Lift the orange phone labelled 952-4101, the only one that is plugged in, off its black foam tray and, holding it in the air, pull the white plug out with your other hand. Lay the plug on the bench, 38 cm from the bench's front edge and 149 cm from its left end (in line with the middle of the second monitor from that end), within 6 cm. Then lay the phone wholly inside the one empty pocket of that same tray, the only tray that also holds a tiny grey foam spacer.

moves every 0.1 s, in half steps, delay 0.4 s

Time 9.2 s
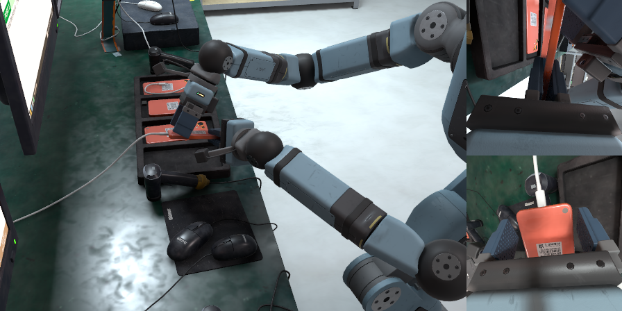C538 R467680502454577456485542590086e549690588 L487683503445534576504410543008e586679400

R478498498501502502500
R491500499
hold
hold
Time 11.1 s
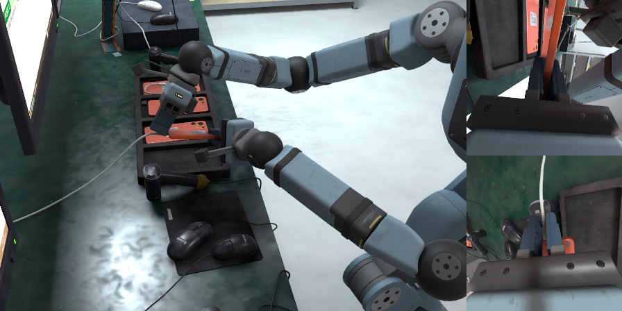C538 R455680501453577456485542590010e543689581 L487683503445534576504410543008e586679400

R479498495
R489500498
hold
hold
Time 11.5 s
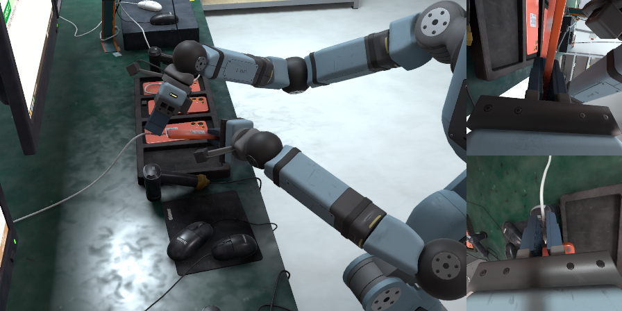C538 R451679501453577456485542590010e541688579 L487683503445534576504410543008e586679400

hold
R487504501504496500500
R472508504509490501500
R451516506514484503500
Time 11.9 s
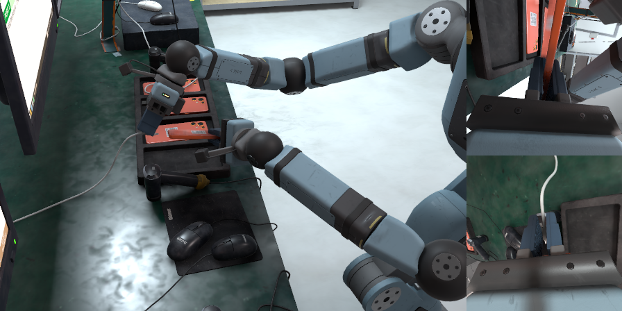C538 R448679500453577456485542590010e540687577 L487683503445534576504410543008e586679400

R432526507519480506500
R418536510524478506500
R414546511526478505500
R419556511524478506500
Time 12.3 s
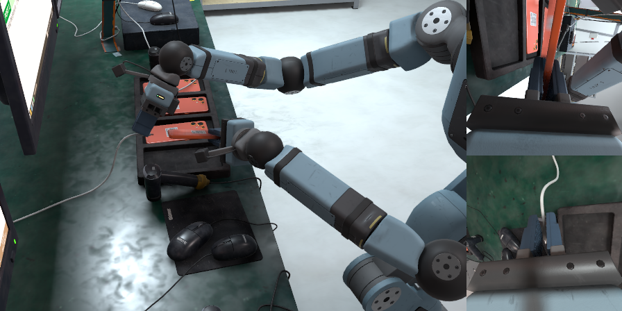C538 R444680501455578458480538591010e538686576 L487683503445534576504410543008e586679400

R426564509524476506500
R441570507524476506500
R457572505524478506500
R474564505519484506500
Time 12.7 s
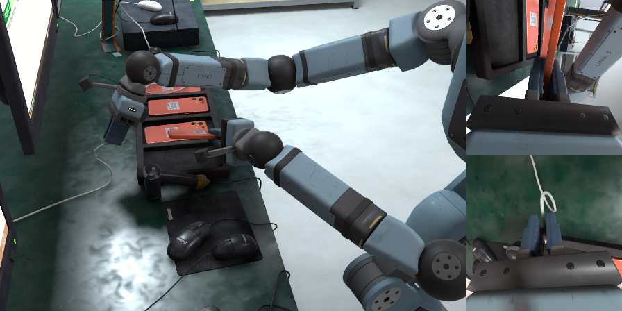C538 R426689503459584464463521591010e530680567 L487683503445534576504410543008e586679400

R486550503512490504500e497508475
R496536501
R500524500502498499500
hold
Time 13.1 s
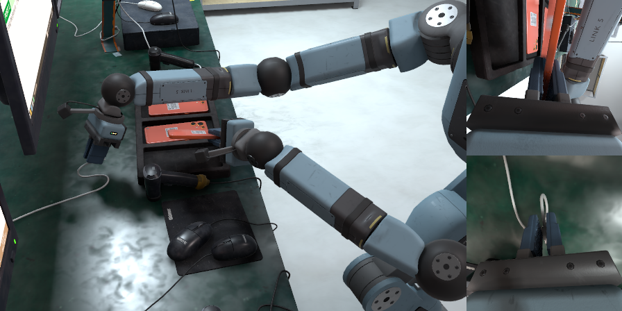C538 R414705504461588472448504585010e525676556 L487683503445534576504410543008e586679400

hold
R499504498
hold
R498502501
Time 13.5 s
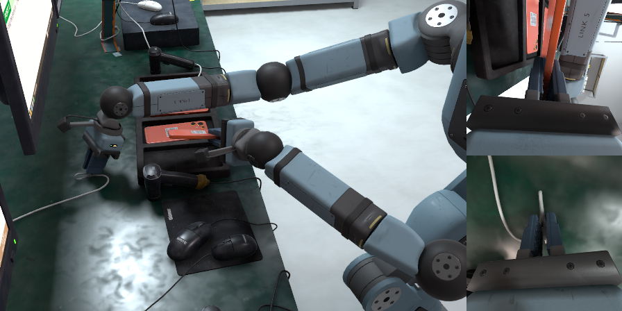C538 R413711505461588474444500583010e524677552 L487683503445534576504410543008e586679400

R495498504
R492492512
R485486523
R480482531
R479492529
R485502523500496500500
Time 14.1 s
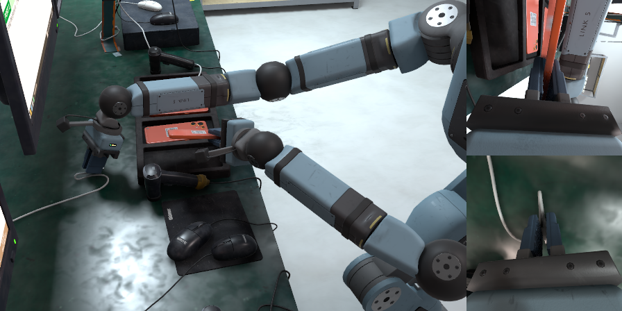C538 R412711505461588474444500583010e524677552 L487683503445534576504410543008e586679400

R501512497500488500500
R516512475501482502500
R524510463501476502500
R523508466500474500500
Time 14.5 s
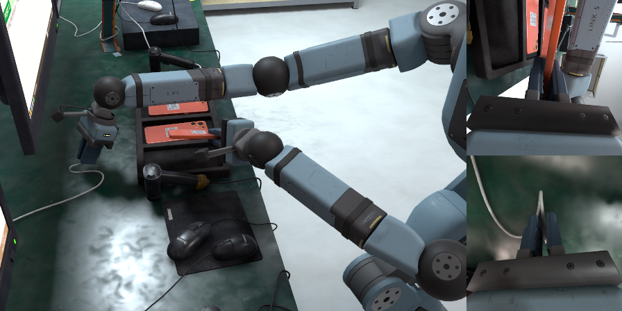C538 R408709511461588474444500583010e522673551 L487683503445534576504410543008e586679400

R518504474499480498500
R511502485499486498500
hold
R501500497
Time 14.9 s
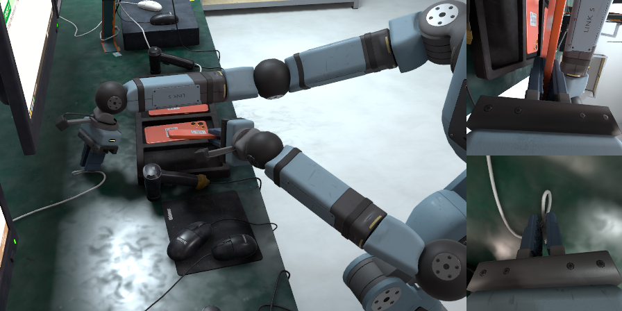C538 R412711506465588468432499573010e523675551 L487683503445534576504410543008e586679400

hold
hold
R499494503500504500500
R499490509500512500500
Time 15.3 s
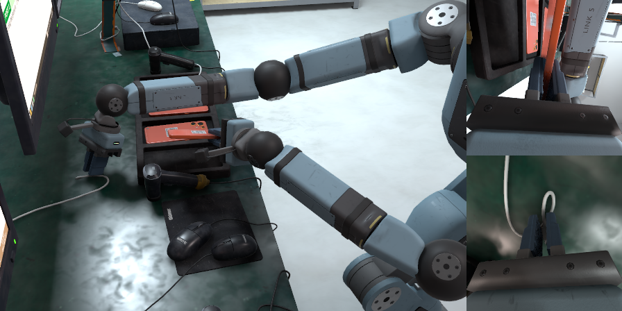C538 R414711504468588465426500567010e523675551 L487683503445534576504410543008e586679400

R496490519500520500500
R495494527500526500500
R496500529500528500500
R497508525500526500500
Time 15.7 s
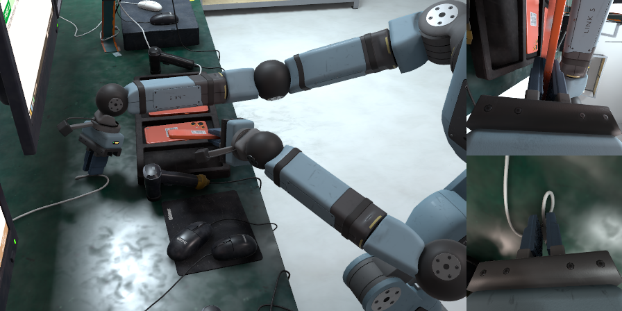C538 R414711504468588466428500569010e523675551 L487683503445534576504410543008e586679400

R497510516500522500500
R498508507500514500500
R499504503501506502500e502510495
R500502500e502508495
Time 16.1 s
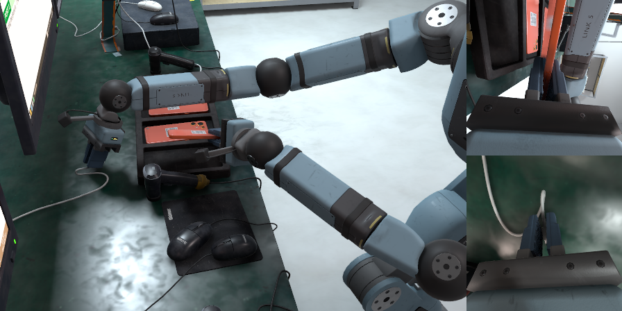C538 R413710509462588473443500582010e524676555 L487683503445534576504410543008e586679400

hold
hold
R500500500499500498522
hold
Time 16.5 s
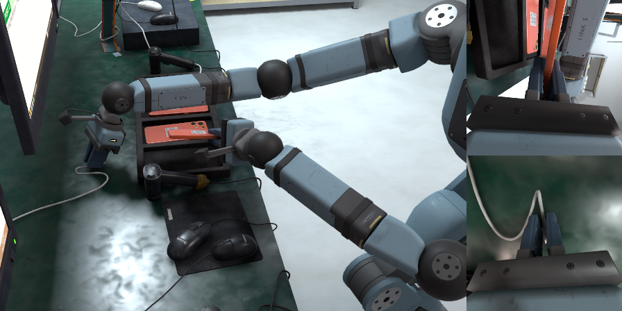C538 R412711511459588476450500587010e525678556 L487683503445534576504410543008e586679400

hold
hold
hold
hold
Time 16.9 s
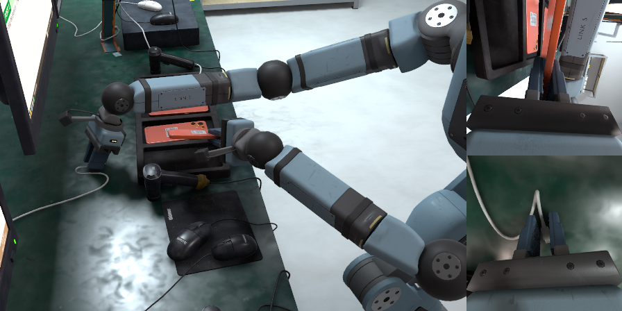C538 R412712511460588476450500587027e525678555 L487683503445534576504410543008e586679400

R503486503500500500540
R510470505500502500540
R523446504496504501540
R536428504491508499540
R551418504484514497540
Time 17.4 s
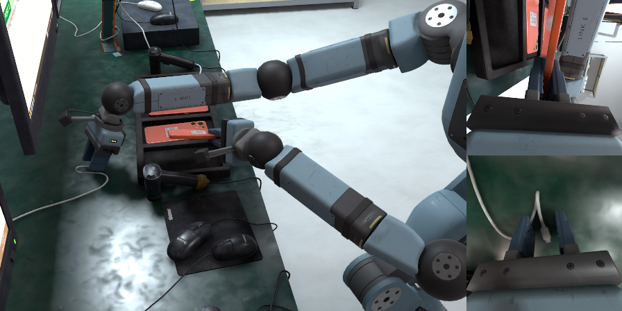C538 R412711511460588476450500587032e525678555 L487683503445534576504410543008e586679400

R566418501479516495500
R578424496477518496500
R585432493475520497500e536520557
R592444489474520495500
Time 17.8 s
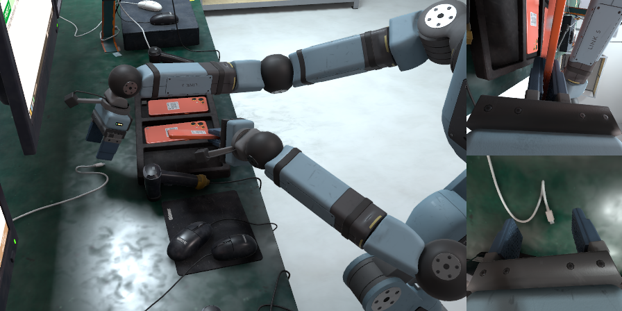C538 R419698512458587474455505589083e527677562 L487683503445534576504410543008e586679400

R595452485474520495500
R599464484474520495500
R600476481477518496500
R590492479481514496500
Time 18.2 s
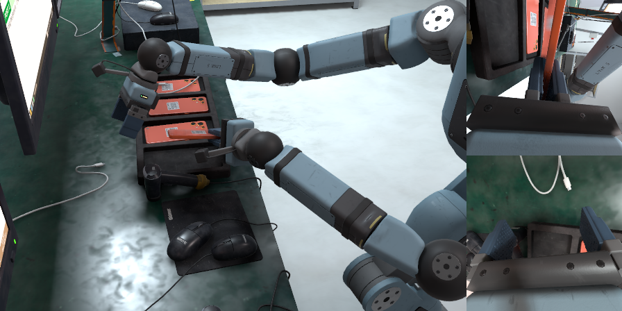C538 R436682511456583465468522592094e534680576 L487683503445534576504410543008e586679400

R575506478486510497500
R556520479e528524511
R539524483
R523520487
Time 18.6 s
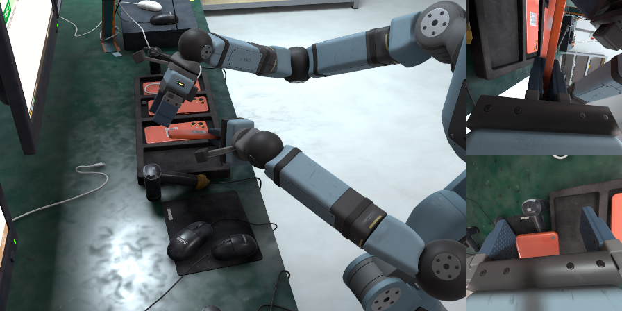C538 R458675507453577458482538591094e544684587 L487683503445534576504410543008e586679400

R512514491
hold
hold
hold
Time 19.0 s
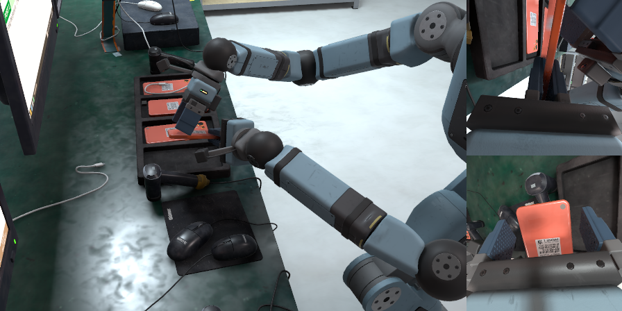C538 R469679503452576456486542589094e550689591 L487683503445534576504410543008e586679400

R500500500500500500460
R500502500500500500460
R500502500500500500460
hold
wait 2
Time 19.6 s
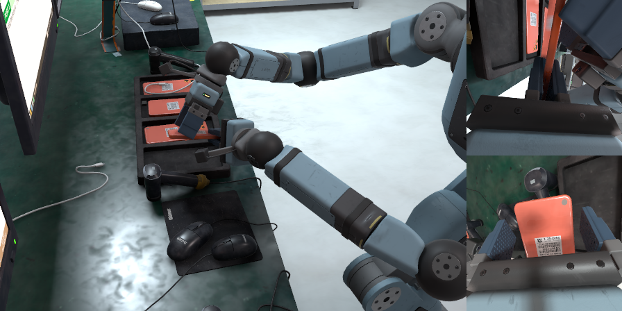C538 R470680503452576456485543589094e551689591 L487683503445534576504410543008e586679400

hold
R500498500500500500460
R500498500500500500460
R500500500500500500490
R500500500500500500490
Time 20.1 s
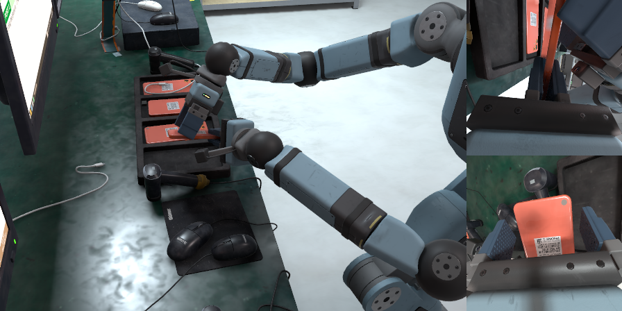C538 R469681503452576456485543589092e551690591 L487683503445534576504410543008e586679400

R500500500500500500490
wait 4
L503498501500500500524
hold
hold
L499502498
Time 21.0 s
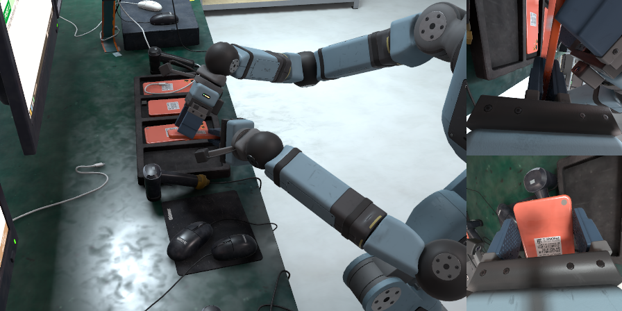C538 R469681503452576456485542589076e551689591 L487683503445534576504410543008e586679400

hold
hold
hold
L507494491
